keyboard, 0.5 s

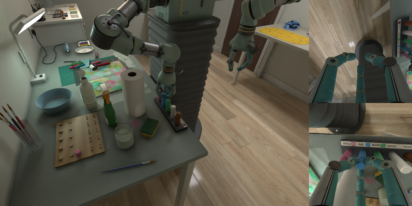R 53 550 728, -7 99 8, -9 7 -99, 17, tips 0 -15 146, 15 9 146, -15 8 146. L 363 377 705, 0 100 1, -80 0 -60, 28, tips 0 22 147, 19 -11 147, -19 -11 146. Base. Camera 648, 0 64 77, 100 0 0

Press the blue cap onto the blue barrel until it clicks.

R> f1 w1 x15
